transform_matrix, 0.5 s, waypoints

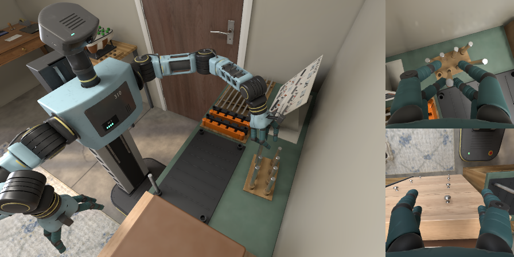R 302 -341 255, 0 0 -100, 0 100 0, 112, tips 19 -66 131, 19 66 131, -19 66 131, -19 -66 131. L 656 236 223, 44 -10 -89, -23 -97 0, 29, tips 19 23 131, 19 -23 131, -19 -14 129, -19 13 129. Base. Camera 707 -274 835, -41 52 -75, 83 55 -7
right matrix: -1.000 0.000 -0.003 0.302 0.000 1.000 0.000 -0.341 0.003 0.000 -1.000 0.255; gripper: 0.112; thumb: 0.019 -0.066 0.131; index: 0.019 0.066 0.131; middle: -0.019 0.066 0.131; ring: -0.019 -0.066 0.131
left matrix: 0.866 -0.230 0.445 0.656 -0.205 -0.973 -0.105 0.236 0.457 -0.001 -0.890 0.223; gripper: 0.029; thumb: 0.019 0.023 0.131; index: 0.019 -0.023 0.131; middle: -0.019 -0.014 0.129; ring: -0.019 0.013 0.129
base: 0.000 0.000 0.000

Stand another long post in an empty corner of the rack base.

right matrix: -1.000 0.000 -0.001 0.302 0.000 1.000 -0.001 -0.341 0.001 -0.001 -1.000 0.255
left matrix: 0.605 -0.734 0.308 0.524 -0.656 -0.679 -0.330 0.254 0.451 -0.002 -0.893 0.235; index: 0.019 -0.022 0.131; middle: -0.019 0.003 0.121; ring: -0.019 -0.003 0.121
